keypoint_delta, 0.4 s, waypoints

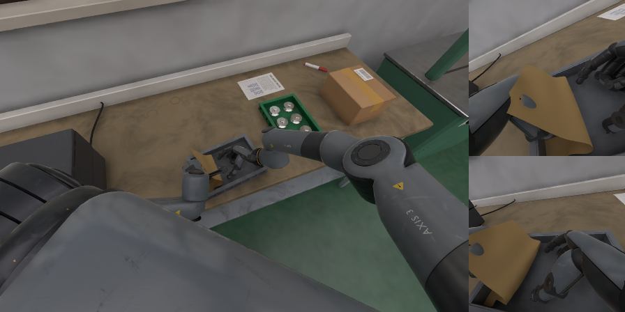R -33 697 369, -65 69 -32, -35 10 93, 51, tips 16 0 124, 28 92 125, 6 43 74, -13 40 67. L -121 701 332, 17 98 12, 58 0 -82, 27, tips 16 -15 123, 26 -71 125, 6 -44 66, -13 -41 58. Camera 1544, 0 86 51, 100 0 0

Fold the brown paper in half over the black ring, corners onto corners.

R497494503504495488505507497t500500499i500500500m500500500r500500499 L507498504492500512509500488t502489498i499510498m500499497r500499499
